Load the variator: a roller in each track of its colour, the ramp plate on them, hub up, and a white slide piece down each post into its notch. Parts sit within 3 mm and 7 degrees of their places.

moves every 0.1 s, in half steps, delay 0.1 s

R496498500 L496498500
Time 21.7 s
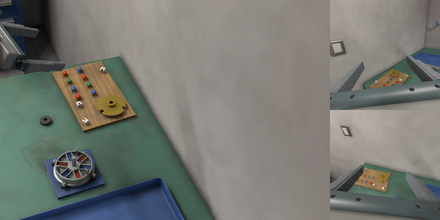C545 R448701503563550560562514423128e413725402 L400718597595507469470495405128e303790631

R496494500 L496494500
R496482500e500484500 L496482500e500484500
R496466500e500468500 L498466502e500470498
R496450500e500452500 L496450502e500454500
R496438500e498438496 L496440500e506444502
R496436500e498434496 L496438500e508442504
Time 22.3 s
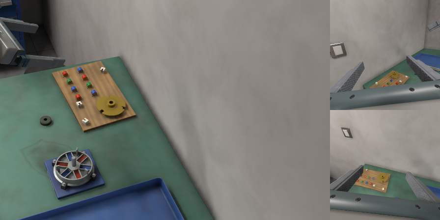C545 R448696503563550560562514423128e413720401 L400713597595507469470495405128e303785631

R498440500e500442498 L498442500e506446502
R496448502e500450500 L498448500e502450500
R496446502e500448500 L498448500e500450500
R496448502e500452500 L496448500e498450498
R496446500e500450500 L496446502e498450498
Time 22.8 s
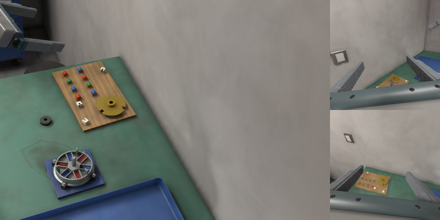C545 R448684503563550560562514423128e413707401 L400700597595507469470494405128e304773632

R496446500e500450500 L496446502e500448498
R496446500e500452502 L496448500e498450498
R496456500e502464504 L496456500e492456496
R496470500e502478506 L496472500e490470493
hold
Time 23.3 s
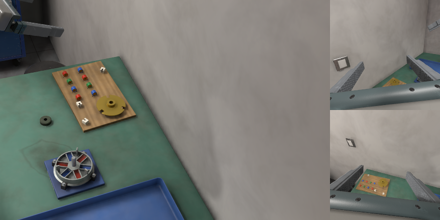C545 R448673503563550560562514423128e413696401 L400689597595507469470495405128e304761631

hold
hold
R500510504500500500460
R502526508500500500460
R507552512498498500460
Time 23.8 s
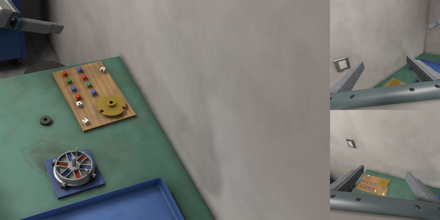C545 R448672503563550560562514423110e413696402 L400688597595507469470494405128e303760631

R511572517496496500460
R517596521494492500460
R519612523492490500476
R521622525492490502500
R521622525492490502500
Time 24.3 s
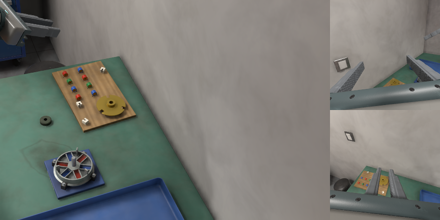C545 R452689507560552561565512425024e412714406 L400688597595507469470494405128e303760631

R521622525490490501500e459600518
R521624523490488499500e453592519
R521626525490488499500e451584517
R518626527492488500500e451572513
R516624527492490500500e455556507
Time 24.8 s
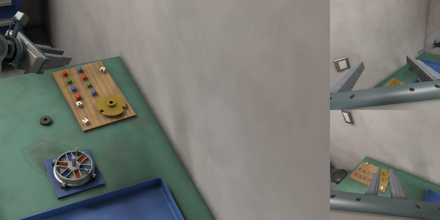C545 R457717512554556562572507431024e402736411 L400688597595507469470495405128e303760631

R516624529490490499500e467518486
R514622529490490499500e482478465
R514622529490488499500e499446456
R512618527492488500500e514434461
R513608525494490500500e526432471
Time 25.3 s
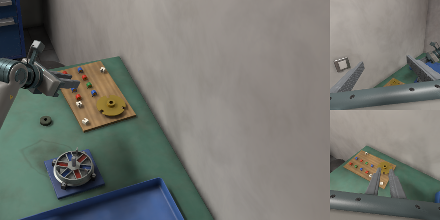C545 R461745519549561562577502437024e395738407 L400688597595507469470495405128e303760631

R511592521496492500500e529448486
R509572517496494500500e526466498
R505550510e518482503
R504530506e514488505
R500514502e508494502
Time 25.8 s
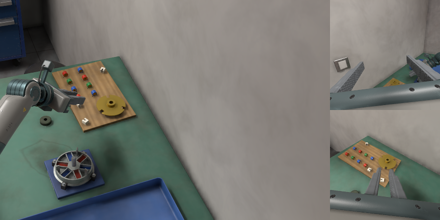C545 R464765524546563563581500441024e400729403 L400688597595507469470494405128e303760631

Re504498502
hold
hold
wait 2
R494494502
hold
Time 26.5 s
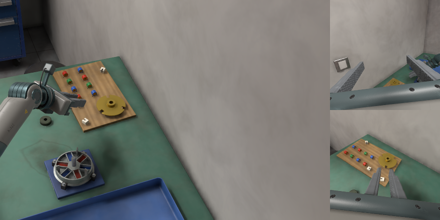C545 R465768524546563563581500441024e401728403 L400688597595507469470495405128e303760631

hold
hold
R495500510500502500500
R493504524498504500512
R491510544496508502500
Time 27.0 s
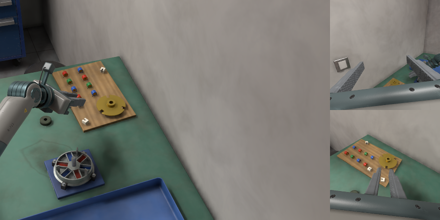C545 R464767525546563562581500441024e401728404 L400688597595507469470495405128e303760631

R492512564494514504500
R491518586492520508500
R490522602489526509500e529610658
R487524611489530511500e525606680
R483524613489532511500e519590689
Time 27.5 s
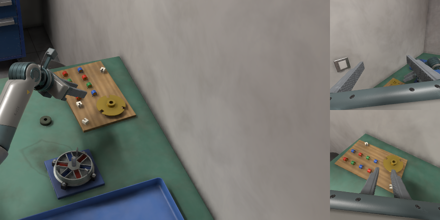C545 R463772541550569552572500431036e405746424 L400688597595507469470495405128e303760631

R475526613489530511500e513572687
R470530606489530511500e503556679
R466538592489528511500e493544654
R470542574491526510500e485532625
R477546549496518508500e479524583
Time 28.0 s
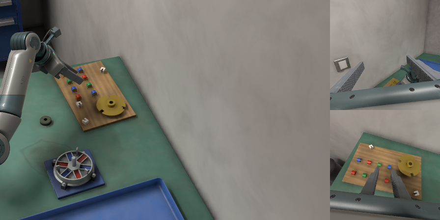C545 R458780565553577534554500416036e407762463 L400688597595507469470494405128e303760631

R486544529498512506500
R493536512
R496524504
hold
R498502500500500500500
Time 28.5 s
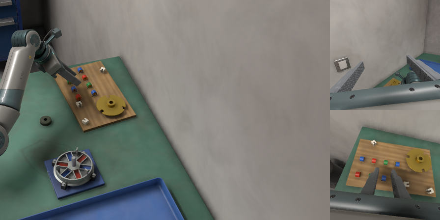C545 R456788570553580529548500412036e403766474 L400688597595507469470495405128e303760631

hold
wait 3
R500498498
hold
hold
hold
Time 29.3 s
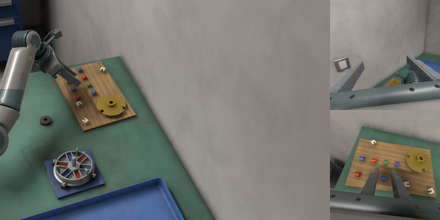C545 R456788570553580529548500412036e403766474 L400688597595507469470494405128e303760631

R498506498500502500488
R496516498500504500500
R496530498
R498536498500504500500
R498530498
R498520500
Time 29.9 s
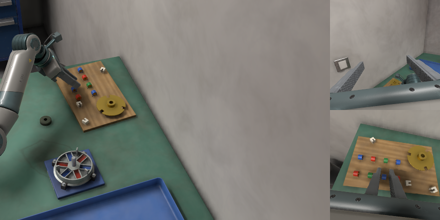C545 R456793570553580527546500411024e402767473 L400688597595507469470494405128e303760631

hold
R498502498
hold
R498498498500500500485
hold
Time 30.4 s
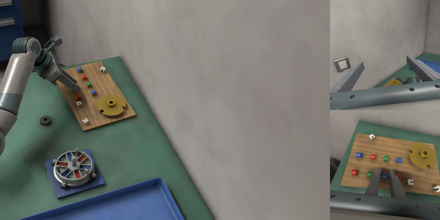C545 R456796570554580527546500411024e401768473 L400688597595507469470494405128e303760631

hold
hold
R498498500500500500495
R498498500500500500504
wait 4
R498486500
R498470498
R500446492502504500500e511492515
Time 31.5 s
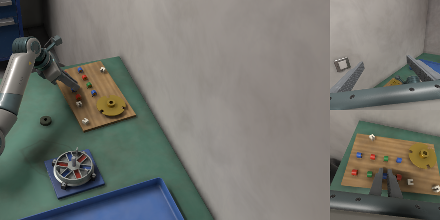C545 R456795570553580527546500411013e401768473 L400688597595507469470494405128e303760631

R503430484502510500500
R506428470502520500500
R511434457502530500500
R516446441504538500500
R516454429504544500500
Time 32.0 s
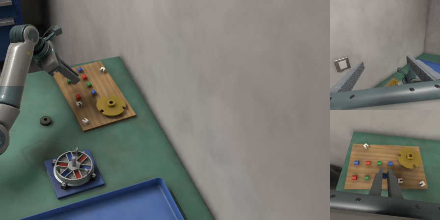C545 R457781564556580522534502406013e404766475 L400688597595507469470494405128e303760631

R519462419504546500500e496504504
R517468415504548500500
R517474413504548500500
R515476415504546498500e490508501
R514480425504540498500e454532533
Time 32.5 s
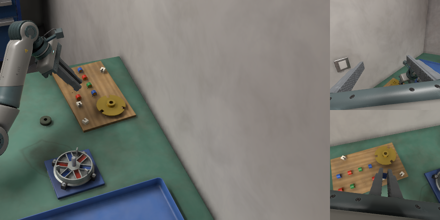C545 R462774546560580504499506400013e403766475 L400688597595507469470494405128e303760631

R510484434504536498500e407558581
R508490436502534498500e398558598
R504492428500538498500e408544593
R507490418500542496500e431526576
R505488410500546496500e448516565
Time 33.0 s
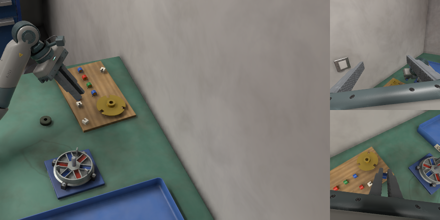C545 R464771531560579490472510405013e388775488 L400688597595507469470494405128e303760631

R506488406502546496500e458508562
R501488408502546496500e464502562
R501488408502546496500e468498566
R499488410500548496500e472492568
R497490408500548496500e476488571
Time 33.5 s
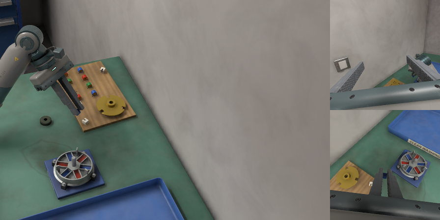C545 R466769511555579472441513420013e378778501 L400688597595507469470494405128e303760631

R495492408500548494500e480484571
R493496407500546494500e484482571
R493500413500544494500e486478569
R495506420500540496500e490476566
R494516432500530496500e490484539
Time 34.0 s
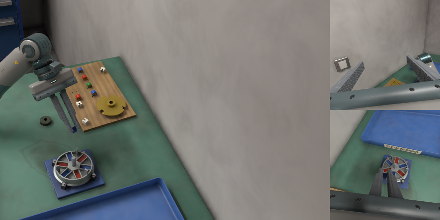C545 R465768491544578456417517446013e373774516 L400688597595507469470494405128e303760631

R495526446498520498500e489498511
R496528464498512498500
R499522482
R498512494
hold
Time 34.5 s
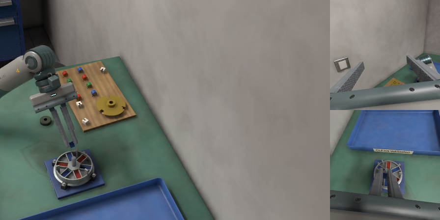C545 R464774482539577450411518457013e371773520 L400688597595507469470495405128e303760631

hold
hold
hold
R498506498
R496516498
R494532496
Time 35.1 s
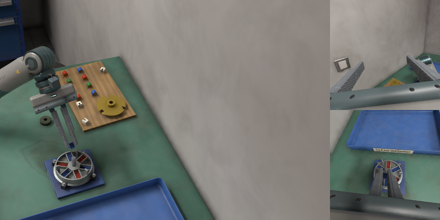C545 R464775482539577450411518457013e370774520 L400688597595507469470494405128e303760631

R494544496
R494548496
R496542498
R498530498
R500518500
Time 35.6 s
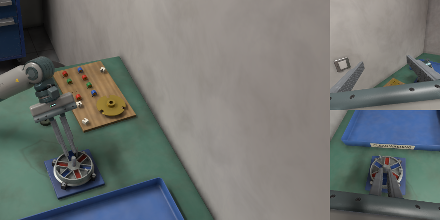C545 R463784481539577450411518457013e365777517 L400688597595507469470494405128e303760631

R498508500
hold
hold
hold
R500502498
R500506498
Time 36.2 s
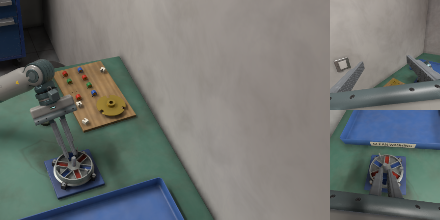C545 R463786481539577450411518457013e364777517 L400688597595507469470494405128e303760631

R498508498
R496506498
R494504498
R494502498
R496504498500500502500
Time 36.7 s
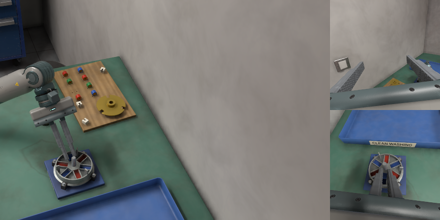C545 R463788481539577450411518457013e363778516 L400688597595507469470494405128e303760631

R498504500498500504500
R500506500495500510500
R500508500493500514500
R500508500493500518500
R500506498493500518500
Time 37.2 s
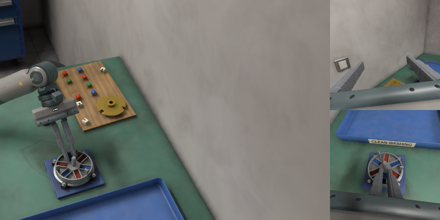C545 R463789481535578448411511457013e364777517 L400688597595507469470494405128e303760631

R500502498
hold
hold
hold
R498500500498500500510
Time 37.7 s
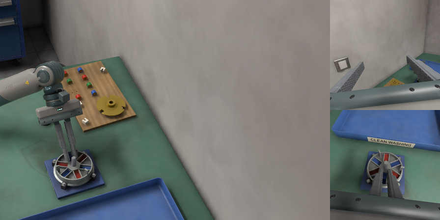C545 R463790481530579446410504457013e368776517 L400688597595507469470494405128e303760631

R498500500498500500503
R500492500
R498480500
R500460502
R500440506500498500500
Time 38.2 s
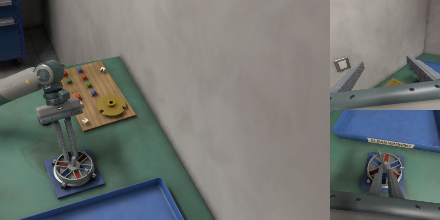C545 R463787482530578446410504456016e369775517 L400688597595507469470494405128e303760631

R501430520500492500500
R503434546498484500500
R506448572494474498508
R509462591490466495500
R508474601488460493500
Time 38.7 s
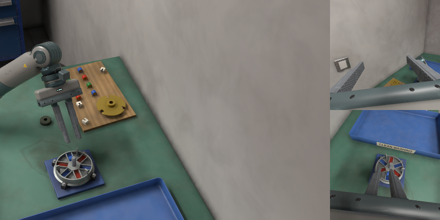C545 R465775491536577448416504446024e372773521 L400688597595507469470494405128e303760631

R508484605488456491500e466512498
R508492607490454491500e469518482
R506498605490454491500e474520472
R506500607493454490500e484522459
R504502606493454490500e486520461
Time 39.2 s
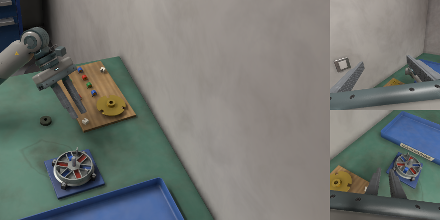C545 R466773514557570457438502422024e364775520 L400688597595507469470494405128e303760631

R502504608494454492500e486516471
R499506610496454494500
R497508612498454496500
R493508612500452498500
R491508610502452504500
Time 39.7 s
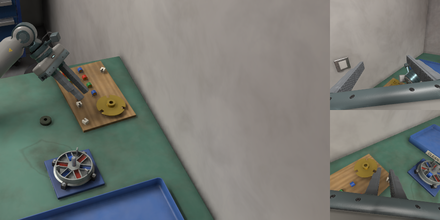C545 R467774539572565477469501405024e361779515 L400688597595507469470494405128e303760631

R490508608502454508500
R490508608501454510500e536494494
R488510607501454512500e545492493
R486512603499454514500
R482514603499454516500
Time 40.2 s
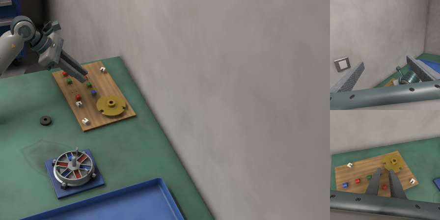C545 R465776563572570503503500400024e364778514 L400688597595507469470494405128e303760631

R482514603497456516500e554480503
R480518603497456516500e562478498
R480524599495456514500e573476488
R478532593497460512500e573476480
R483538577498468508500e561480482
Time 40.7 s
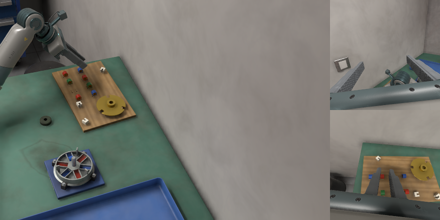C545 R461781586559577522536499407024e375774514 L400688597595507469470494405128e303760631

R487544555498478506500
R490542535500486504500
R493530518
R496518506
hold
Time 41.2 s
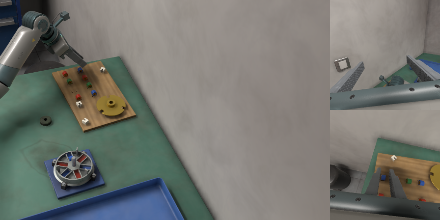C545 R458790597553580528548499412024e382772512 L400688597595507469470494405128e303760631

hold
hold
R500504498500502500500
R500512498
R498520498500504502500
R498526498
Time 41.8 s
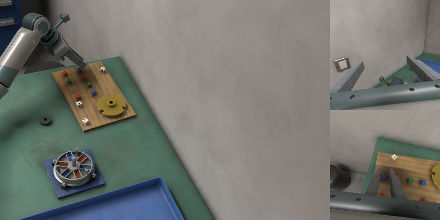C545 R458791597553580528548500412024e382772511 L400688597595507469470494405128e303760631

R498522498
R498514498
R498506498
hold
hold
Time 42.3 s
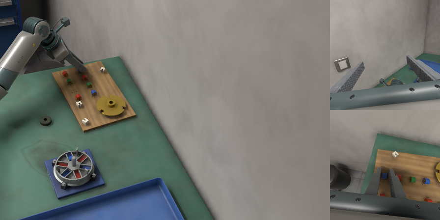C545 R458796597553580528547500411024e381773511 L400688597595507469470494405128e303760631

R500498498500500500485
hold
hold
hold
R498498500502500498495
R498498500502500498504
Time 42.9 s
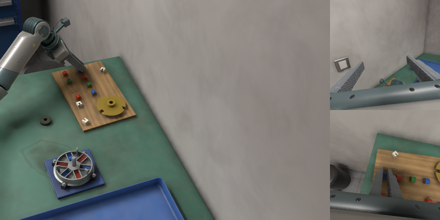C545 R458796597553580528547500411013e381773511 L400688597595507469470494405128e303760631

hold
R500498498500500500500
hold
hold
hold
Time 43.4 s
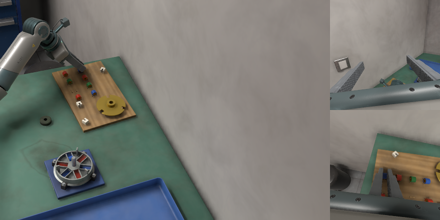C545 R458796597553580528547500411013e381773510 L400688597595507469470494405128e303760631

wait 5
R500486498
R500472498
R503448490500504500500e511488517
R503432478498510502500e513484521
R506430460498520502500e513484525
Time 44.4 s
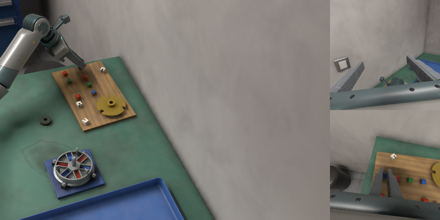C545 R459790596553580527545500411013e382773511 L400688597595507469470494405128e303760631

R509440444496530504500e511486523
R512454435496538504500e507488524
R512466431496544506500
R514472427496546506500
R512476427496548506500
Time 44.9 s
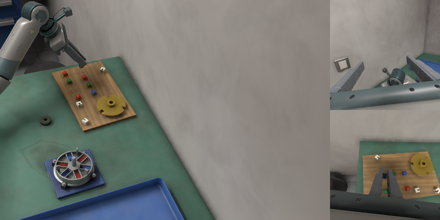C545 R461779583556582512522499402013e383770516 L400688597595507469470494405128e303760631

R512480425496548506500
R510484424496548506500
R511486422496546506500
R511486422496546506500e500486526
R509488422498546506500e486486541
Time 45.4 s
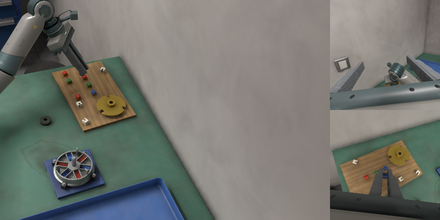C545 R464776567552585490486497401013e386767519 L400688597595507469470494405128e303760631

R507490422498546508500e479484547
R507490422498546506500e481482551
R507490422498548506500e483478553
R505492422500548506500e487474553
R503494422500546506500e491472548
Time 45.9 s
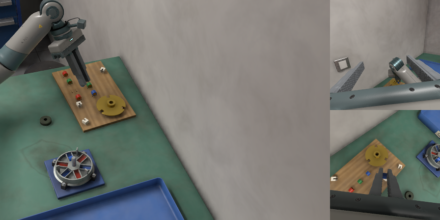C545 R466774550540587473452495412013e382764528 L400688597595507469470494405128e303760631

R503494422500546508500e500470542
R503494422500546506500e506468538
R501494420502546506500e512466535
R499494422502546506500e516466531
R499494420502546506500e523466525
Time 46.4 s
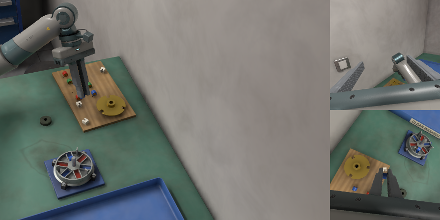C545 R467773533524590462425492434013e382758537 L400688597595507469470494405128e303760631

R497494422502546506500e527466522
R497494424504546506500e531464518
R495494424504546504500e533464514
R493494421504546504500e536466508
R493494421504546504500e540466504
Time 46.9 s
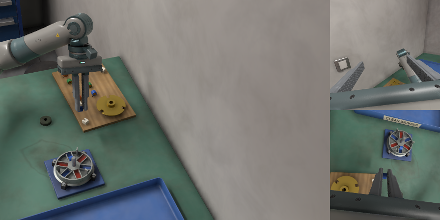C545 R467772516505591460407490464013e387751542 L400688597595507469470494405128e303760631

R491496421506546504500e542466500
R491496423506546504500e544460503
R491496423506546502500e544452507
R490498425506546502500e546444509
R488500425506546502500e548440507
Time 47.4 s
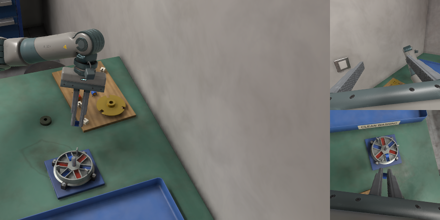C545 R465772499489593466401487498013e396743543 L400688597595507469470494405128e303760631

R488502425506546502500e552438503
R486504425506546502500e554438497
R486506427506546502500e557436491
R486510427506546500500e557436483
R486516427506544500500e557436477
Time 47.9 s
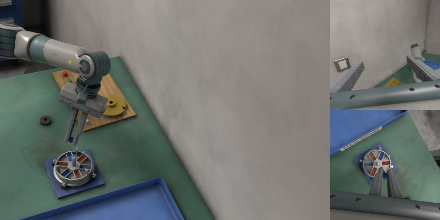C545 R462774481476595478408484536013e410726542 L400688597595507469470494405128e303760631

R486528427506540500500e554444471
R488542433504534500500e546466465
R491552451502522498500
R494554474500512498500
R495542490
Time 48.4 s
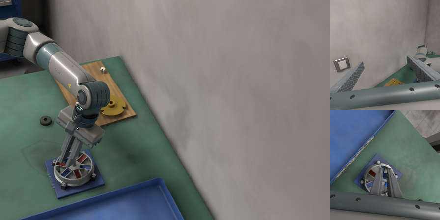C545 R461782469472595488418483555013e418719536 L400688597595507469470495405128e303760631

R496528498
R498512500
hold
hold
hold
hold
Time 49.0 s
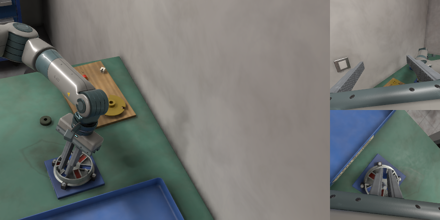C545 R460787468472595488419483556013e417723535 L400688597595507469470494405128e303760631

hold
hold
R496496500
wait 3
R498502502
R496506504
R498510502
hold
R502504498
